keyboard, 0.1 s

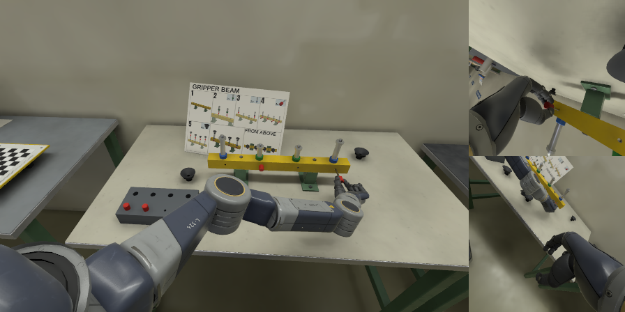R 504 433 113, 0 100 0, -28 0 96, 52, tips 15 13 125, 24 80 126, 6 80 125, -10 40 66, -21 39 60. L 349 537 523, 6 0 100, -76 -64 5, 8, tips 14 -35 124, 24 -55 126, 6 -61 125, -11 -43 56, -22 -42 51. Base. Head 24 39. Camera 626, 0 63 78, 100 0 0

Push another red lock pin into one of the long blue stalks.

R> x1 L> w3 x8
